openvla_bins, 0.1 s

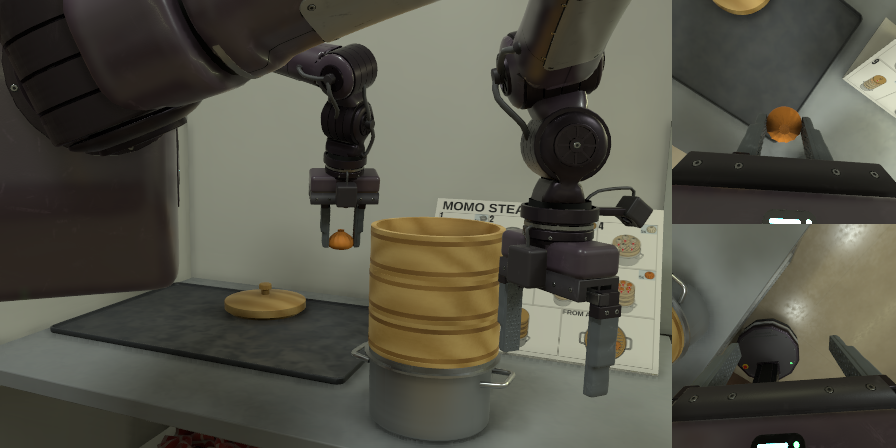R 208 132 600, -1 99 15, 38 14 -92, 110. L 8 25 1041, -4 90 42, 99 -1 12, 41. Base. Camera 400, 1 -99 -15

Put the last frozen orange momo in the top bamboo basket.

128 128 128 128 128 128 255 137 116 116 128 128 128 73 128 128 128
